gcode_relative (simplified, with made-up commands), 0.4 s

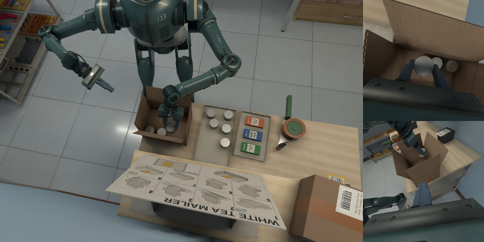R 407 -186 249, 37 72 -59, 89 -45 0, 0. L 553 92 135, 36 -8 -93, -20 -98 1, 47. Base. Camera 947 227 1228, -36 -7 -93, -2 100 -7

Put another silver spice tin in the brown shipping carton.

T1 G91 G1 X0.0 Y0.0 Z0.0 A0.0 B0.0 C0.0 S3.1
T2 G91 G1 X9.9 Y0.9 Z-64.5 A0.0 B0.0 C0.0 S40.8
